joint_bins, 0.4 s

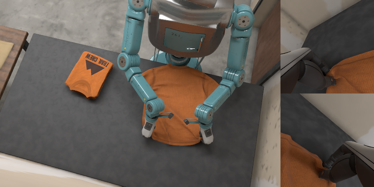R joints 54 6 -50 71 10 -82 58, 605 -83 18, -6 2 -100, 96 -26 -7, 1, tips 15 35 126, 19 51 126, 4 51 126. L joints 43 12 -33 83 -2 -94 63, 580 199 19, -5 -4 -100, -80 -60 7, 0, tips 15 -35 126, 21 -50 126, 4 -49 126. Torso joints 308. Base. Camera 876 -43 1528, -30 -8 -95, -21 98 -2

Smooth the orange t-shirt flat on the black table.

129 135 133 154 133 104 125 0 128 128 128 128 128 128 128 128 128 128 137 131 155 140 115 109 0 128 127 127 128 128 128 128 128 128 128 128 128 128
